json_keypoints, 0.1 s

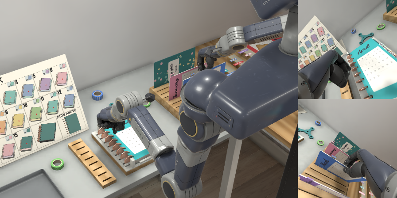R 553 -250 983, 2 0 -100, 100 -1 2, 0, tips 15 42 124, 24 54 125, 6 54 125, -10 40 64, -21 39 57. L 537 176 906, 0 0 -100, -100 0 0, 0, tips 21 -44 80, 17 -48 124, 6 -44 75, -10 -40 66, -22 -38 60. Base. Camera -526 851 2049, 62 -48 -62, -59 -81 3
{"right": {"points": [551.3, -249.9, 1102.8, 543.4, -249.8, 982.7, 563.4, -250.0, 983.0], "thumb": [14.8, 42.4, 124.2], "index": [23.9, 54.1, 125.4], "middle": [6.2, 54.2, 124.9], "ring": [-9.5, 40.5, 63.5], "little": [-20.9, 39.3, 57.0]}, "left": {"points": [537.1, 176.7, 1026.4, 526.8, 176.5, 906.4, 546.8, 176.4, 906.4], "thumb": [20.9, -44.0, 80.2], "index": [17.2, -47.7, 124.5], "middle": [6.1, -43.8, 74.5], "ring": [-10.1, -40.4, 66.3], "little": [-22.1, -38.5, 59.9]}, "base": [0.0, 0.0, 0.000]}

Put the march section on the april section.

{"right": {"points": [553.4, -245.9, 1154.0, 543.1, -245.6, 1034.0, 563.1, -245.7, 1034.0], "thumb": [17.7, 62.0, 115.8], "index": [21.6, 44.1, 121.6], "middle": [5.5, 44.3, 120.1], "ring": [-9.5, 40.5, 61.3], "little": [-20.4, 40.0, 55.8]}, "left": {"points": [536.8, 176.6, 1027.0, 526.6, 176.4, 907.0, 546.6, 176.3, 907.0], "thumb": [20.9, -44.1, 79.9], "index": [17.0, -47.3, 124.7], "middle": [6.1, -43.6, 74.8], "ring": [-10.3, -40.7, 66.4], "little": [-21.8, -39.3, 59.7]}, "base": [0.0, 0.1, 0.000]}
